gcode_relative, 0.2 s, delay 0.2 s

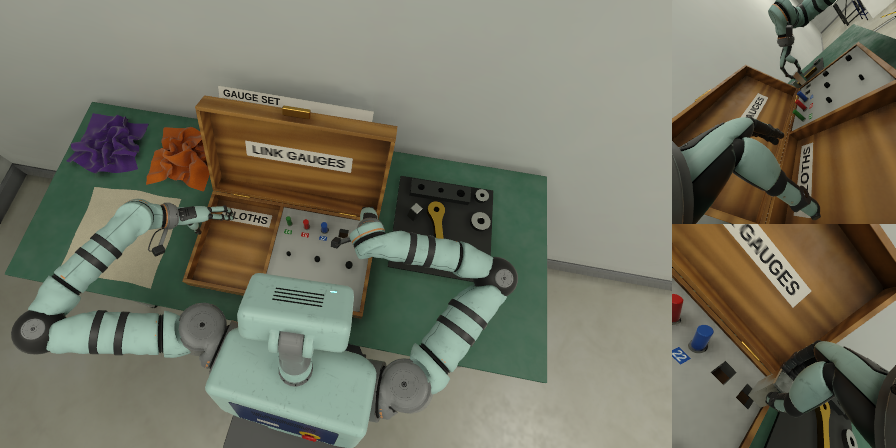R 476 -62 116, 0 -1 -100, 100 9 0, 20, tips 13 23 104, 17 56 105, 3 56 105. L 381 330 127, 15 -21 -97, -57 78 -26, 81, tips 13 10 103, 18 -89 104, 3 -90 105. Base. Camera 96 -82 1107, 35 9 -93, 25 -97 0

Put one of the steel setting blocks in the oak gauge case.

T1 G91 G1 X-0.6 Y0.5 Z-2.7 A0.0 B0.0 C0.0 S5.2
T2 G91 G1 X-0.1 Y-0.3 Z0.1
